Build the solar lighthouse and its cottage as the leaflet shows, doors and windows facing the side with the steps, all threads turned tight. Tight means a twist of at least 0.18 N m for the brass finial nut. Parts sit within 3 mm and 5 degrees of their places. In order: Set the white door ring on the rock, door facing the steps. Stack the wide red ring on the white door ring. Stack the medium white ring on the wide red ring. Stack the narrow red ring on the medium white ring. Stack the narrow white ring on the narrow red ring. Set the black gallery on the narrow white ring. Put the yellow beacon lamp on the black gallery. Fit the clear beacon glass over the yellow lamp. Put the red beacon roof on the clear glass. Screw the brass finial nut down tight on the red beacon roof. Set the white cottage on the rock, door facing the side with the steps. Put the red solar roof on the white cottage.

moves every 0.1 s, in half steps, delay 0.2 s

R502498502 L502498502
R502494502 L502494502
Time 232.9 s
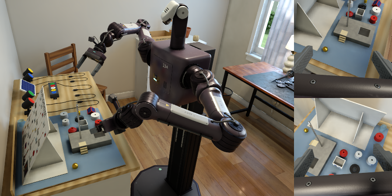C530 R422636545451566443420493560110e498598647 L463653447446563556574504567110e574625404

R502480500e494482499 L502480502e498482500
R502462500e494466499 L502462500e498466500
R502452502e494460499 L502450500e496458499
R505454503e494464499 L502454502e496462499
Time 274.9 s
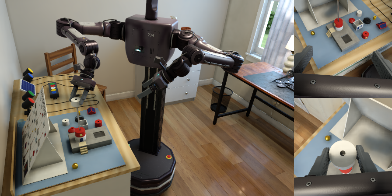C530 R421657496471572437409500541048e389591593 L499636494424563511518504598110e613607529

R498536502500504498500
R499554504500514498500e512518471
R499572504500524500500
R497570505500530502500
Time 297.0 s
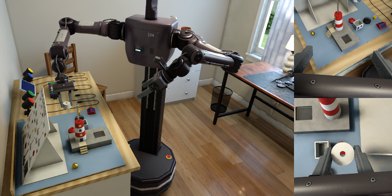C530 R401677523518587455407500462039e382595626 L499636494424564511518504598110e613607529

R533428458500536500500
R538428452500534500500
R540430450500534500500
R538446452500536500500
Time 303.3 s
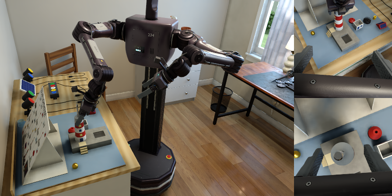C530 R422683498452587495489500599076e424585557 L499636493424563511518504598110e613607529

R546498512500478498500
R529518512502470498500
R510534510501466496500
R499546515501466496500
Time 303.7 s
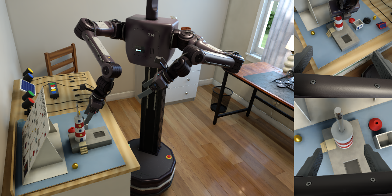C530 R432682500454588488474500596076e425582557 L500635494423563511518504598110e613607529

R495548524501466496500e464522514
R493540549501474496500
R487532577500482498500e441516536
R474522592500484498500e429518549
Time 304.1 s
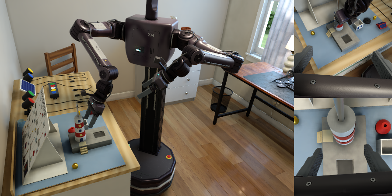C530 R431692505461590479452500588076e416585561 L499636493424563511518504598110e613607529

R462516595502484498500e419522566
R453514593502484498500e412534583
R451516591502482498500e410546602
R450518587502480498500e419544621
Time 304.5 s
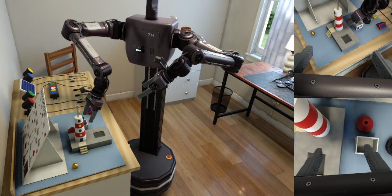C530 R424697525465590474441500581076e399589576 L500635494423563511518504598110e613607529

R450518587502480498500e432538634
R452520585502480498500e449534645
R456524578502480500500e465536645
R460524560500482500500e484526620 Le493502495
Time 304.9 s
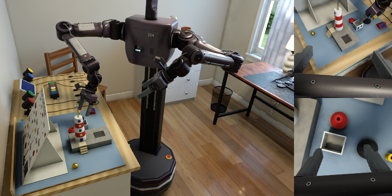C530 R414701544471591471429501571076e384598606 L499636494424563511518504598110e613607529

R469526544500484500500e497512585
R486516520
R497502505
hold
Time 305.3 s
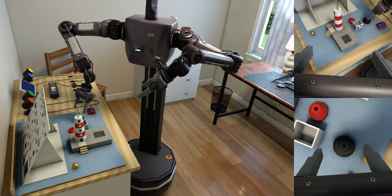C530 R407706554474591468422500563076e382602626 L499635494424564511518504598110e613608528

hold
hold
hold
R502500502
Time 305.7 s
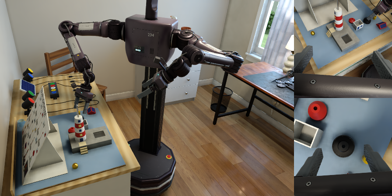C530 R407706553474591468422500563076e382601626 L499636494424563511518504598110e613607528

R504500501
hold
hold
hold
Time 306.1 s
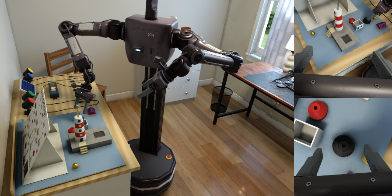C530 R408706553474591468422500563076e382602625 L499636494424564511518504598110e613607528

R498520502
R498540498
R495550495e505526476
R492550492
R492542494
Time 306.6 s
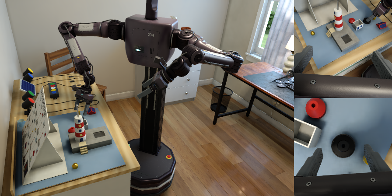C530 R407712553474591468422500563076e382605622 L499635494424564511518504598110e613607528

R495530495
R498516500
hold
hold
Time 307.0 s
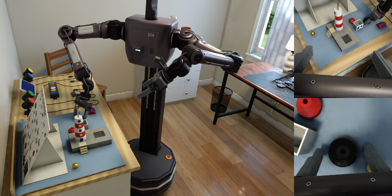C530 R406720551474591468422500563076e383608619 L499636494424564511518504598110e613607528

hold
R500498500
R500498498
hold
R500498500
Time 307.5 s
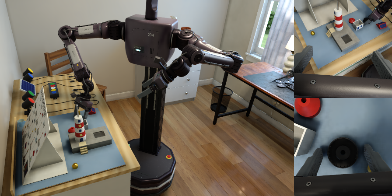C530 R406720551474591468422500563076e383608619 L499635494424564511518504598110e613607528

hold
hold
R500498502502500500476
hold
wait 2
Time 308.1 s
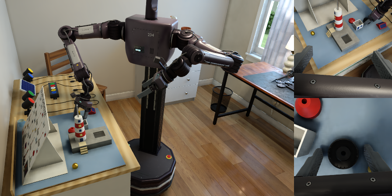C530 R406720551475592469422500563076e383607618 L499635494424563511518504598110e613607528

hold
hold
hold
R502500502498500500496
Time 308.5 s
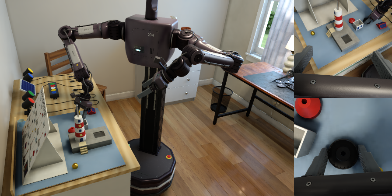C530 R406720551475592469422500563055e383608618 L499635494424563511518504598110e613607528

hold
hold
hold
R500476502500500500505
R500450502500498500500
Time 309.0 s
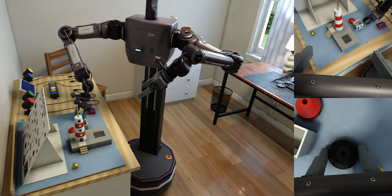C530 R406720551474591468422500563055e383608618 L499635494424564511518504598110e613607528

R501426496500494500500
R501412487500492500500
R502406471500488500500
R505408458502482500500
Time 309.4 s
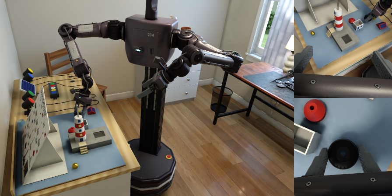C530 R406708550476591467420500561055e382603625 L499635494424563511518504598110e613607528

R507410449502480502500
R506412445500480502500e499472469
R508416443500480500500e500470465
R507416441500480500500
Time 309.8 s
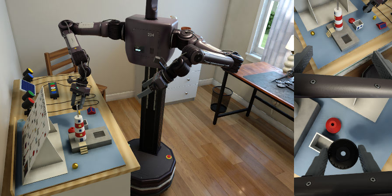C530 R407688540480591465413500549055e382598623 L499636494424564511518504598110e613608528

R511420438500478500500
R514422433500476500500
R517424431500476500500
R521428430498476500500
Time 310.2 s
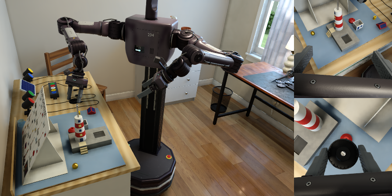C530 R408670526486592462406500535055e383592615 L499635494424563511518504598110e613607528

R527432428498476500500
R533440427500476500500e522464435
R541462427500474500500
R544486433498474500500
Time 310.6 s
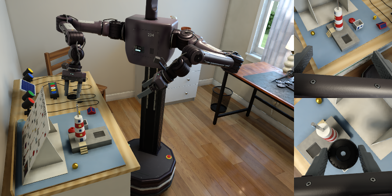C530 R413655510493591460401500517055e386585602 L499636494424564511518504598110e613607529

R534512453498480500500
R519526477500488500500
R507520494500494498500
hold
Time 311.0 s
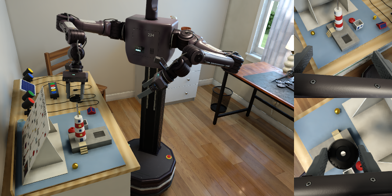C530 R421654497500592460400500500055e390584592 L500636493424563511518504598110e613607529

hold
R500498502
R502500502
R502508502
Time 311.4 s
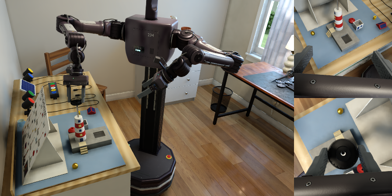C530 R421656497501591460400501498055e390585592 L499635494424563511518504598110e613607529

R500516502
R499520504
R499524504
R501536504
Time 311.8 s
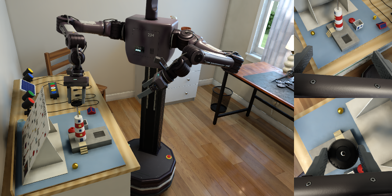C530 R422659496501592460400500498055e390586592 L499636493424563511518504598110e613607529

R500548502
R500556502
R500554502
R500542502
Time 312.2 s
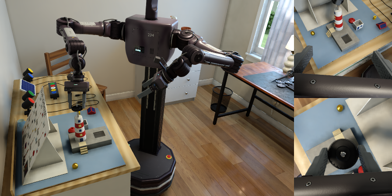C530 R421668497501592460400500498055e390591591 L499635494424563511518504598110e613607529

R501528504
R499514504
hold
hold
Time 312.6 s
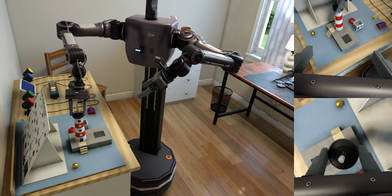C530 R422676497501591460400500498055e390594590 L499635494424563511518504598110e613607529

hold
hold
R500500502500500500520
hold
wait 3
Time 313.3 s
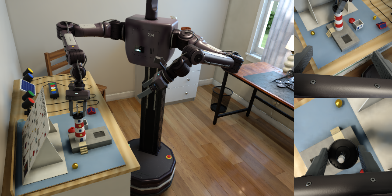C530 R422676497501591460400500498055e390594590 L499636494424563511518504598110e613607529

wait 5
R501498504
hold
hold
hold
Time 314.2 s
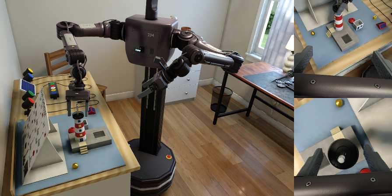C530 R422676497501591460400500498075e390594590 L499636494424563511518504598110e613607529

R498474511
R497454521
R492462547500506502500
R486486573504514501500e483490543
R481516586504518499500e481502552
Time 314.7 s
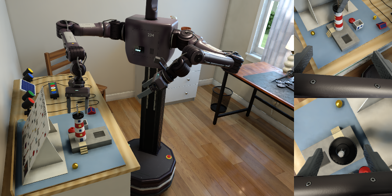C530 R421671500501591459400500499075e388591595 L499636493423563511518504598110e613607529

R475540588504518499500
R473552588506518499500
R472552586506518499500
R473552588506518499500
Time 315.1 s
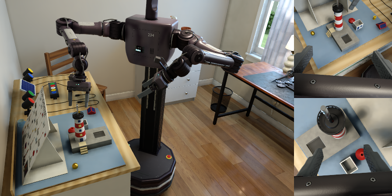C530 R417675518496593463401500512075e383594608 L499635494423563511518504598110e613608529

R470550587504518499500
R471550589504518499500
R471546589506520499500
R474544592506520499500
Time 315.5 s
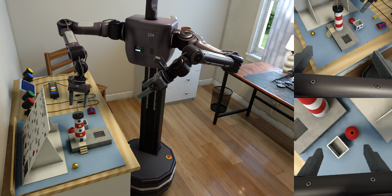C530 R410687537491594467403500526075e382598624 L499635494424563511518504598110e613608529

R478540591504518499500
R480538591504516499500
R483536586504516499500
R488534566504514499500
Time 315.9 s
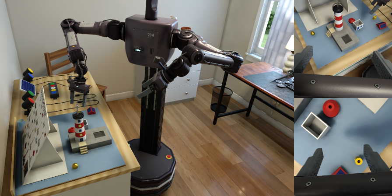C530 R405697557488595472408500539075e384600641 L499635494424563511518504598110e613608528

R491532543502510500500
R495520522502506500500
hold
R502500500
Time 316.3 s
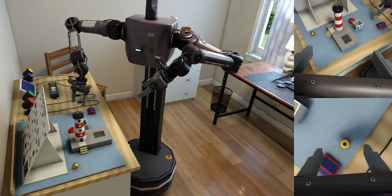C530 R402704570486596475412500548075e386600648 L499635494424564511518504598110e613608528

hold
R500502502500500500467
R500518500
R502538498
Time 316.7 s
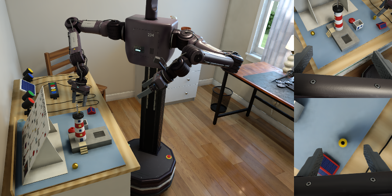C530 R402705569486596476412500548075e386600647 L499635494424564511518504598110e613608528

R498548492
R496550491
R496542491
R497530495
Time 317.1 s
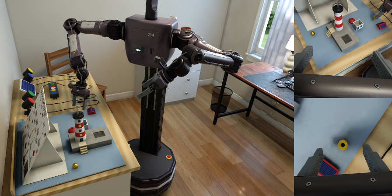C530 R402713568486596476412500548059e384602640 L499636494424564511518504598110e613608528

R500514498
hold
hold
R500498502498500500476
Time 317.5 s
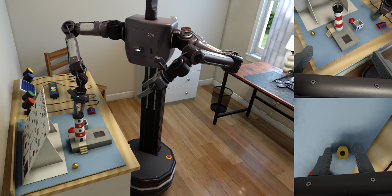C530 R401719567486596476412500548042e383604637 L499635494424564511518504598110e613608528

hold
hold
hold
hold
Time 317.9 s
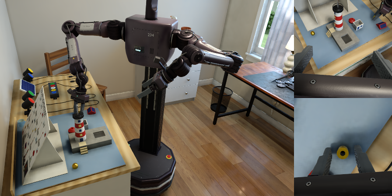C530 R401719567486596475412500548042e383604637 L499635494424564511518504598110e613608528

hold
hold
hold
R502474502500500500495
R502446500
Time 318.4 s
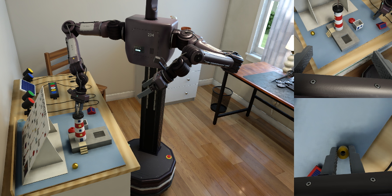C530 R401719567486596475412500548020e383604637 L499635494424564511518504598110e613608528

R503426487500494500500
R506418470500486500500
R510424444500480500500
R513436421502476500500e485490436
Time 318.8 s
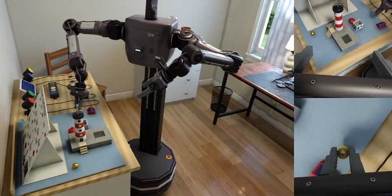C530 R401707565487596474411500545020e384601643 L499635494424563511518504598110e613608528

R515442411502474500500e486488419
R515440411500474500500e491484422
R518436416498474500500
R519428420498472500500
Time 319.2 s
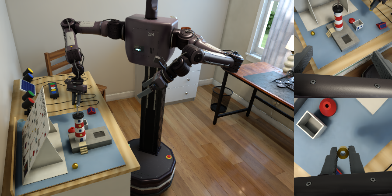C530 R404693547492596473404500528020e382598629 L499636493424564511518504598110e613608528

R518424426500474500500
R519422430500476500500
R521422430500478500500
R525424431500478500500
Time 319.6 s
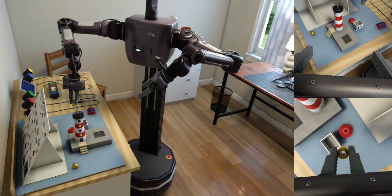C530 R407677530498596472400500508020e382593615 L499635494424564511518504598110e613607529

R531426427500480500500
R537432426498482500500
R543444427498484500500e535460420
R542460431500486500500e540454425
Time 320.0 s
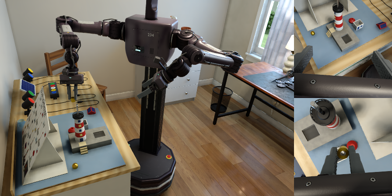C530 R413661513503596472400501492020e386587600 L499636494424564511518504598110e613607529

R534480443500488500500e537468438
R524498462498490500500e525492457
R511504483
R502502498
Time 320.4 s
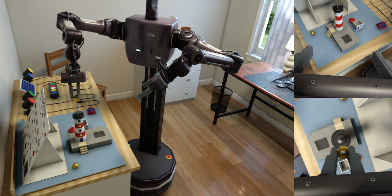C530 R421654499505596473402500482020e393580587 L500636493423563511518504598110e613608529

hold
hold
R500508502
R500520502
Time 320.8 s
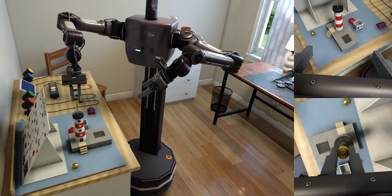C530 R422654498506596472402500481020e393581587 L499635494424563511518504598110e613607529

R498524502
R498526502
R501550504
R501570504
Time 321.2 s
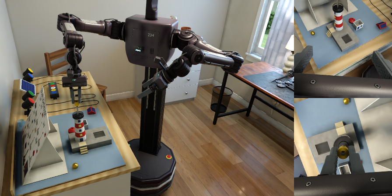C530 R421659497506596472402500481020e393583586 L499636493424563511518504598110e613608529

R501562504
R498536502500500500500
R501514504
hold
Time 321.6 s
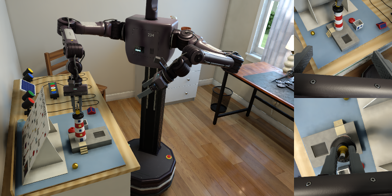C530 R422671497506596472402500481020e393589585 L499636493424563511518504598110e613607529

hold
hold
R498498502500500500538
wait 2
R500498502
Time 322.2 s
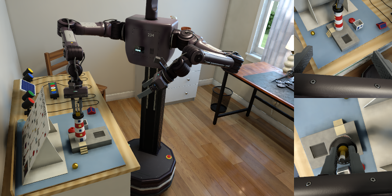C530 R422672497506596472402500481020e393589585 L499636494424563511518504598110e613608529

hold
hold
hold
hold
